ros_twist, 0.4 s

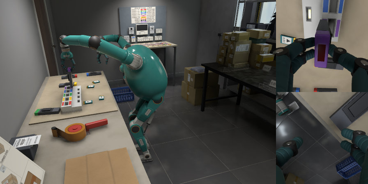R 360 -294 144, 2 0 -100, 87 -50 1, 65, tips 0 -42 145, 12 40 147, -12 41 146. L 591 169 211, -1 0 -100, 98 18 -1, 15, tips 0 16 144, 12 -16 146, -12 -16 146. Base. Camera 163 1762 637, -7 -92 -38, -100 9 -3

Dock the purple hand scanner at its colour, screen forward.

right_twist: {linear: {x: 0.000, y: 0.000, z: 0.000}, angular: {x: 0.00, y: 0.00, z: 0.00}}
right_gripper: {position: 0.066}
right_thumb: {thumb_x: 0.000, thumb_y: 0.000, thumb_z: 0.000}
right_index: {index_x: 0.000, index_y: 0.000, index_z: 0.000}
right_middle: {middle_x: 0.000, middle_y: 0.000, middle_z: 0.000}
left_twist: {linear: {x: 0.070, y: 0.010, z: -0.012}, angular: {x: 0.01, y: 0.03, z: 0.02}}
left_gripper: {position: 0.000}
left_thumb: {thumb_x: 0.000, thumb_y: 0.000, thumb_z: 0.000}
left_index: {index_x: 0.000, index_y: 0.000, index_z: 0.000}
left_middle: {middle_x: 0.000, middle_y: 0.000, middle_z: 0.000}
cmd_vel: {linear: {x: 0.000, y: 0.000}, angular: {z: 0.000}}
